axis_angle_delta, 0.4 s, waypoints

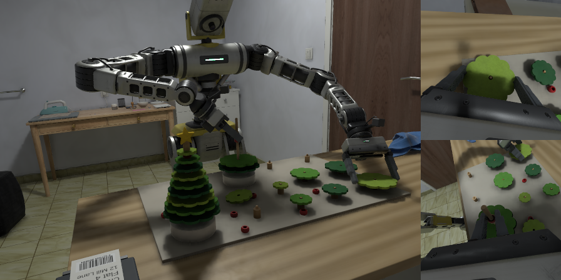R 400 -59 156, 12 70 -71, 98 -17 0, 18. L 643 245 40, 66 -26 -71, -37 -93 0, 104. Base. Camera 1219 -460 377, -91 34 -24, 37 93 -6

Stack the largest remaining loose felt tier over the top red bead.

right position: 0.0 0.0 -5.3; rotation: -0.97 -0.12 -0.20 0.1; gripper: 1.6
left position: 0.0 0.0 0.0; rotation: -0.31 0.49 0.81 0.9; gripper: 9.9
base: 0.0 0.0 0.0
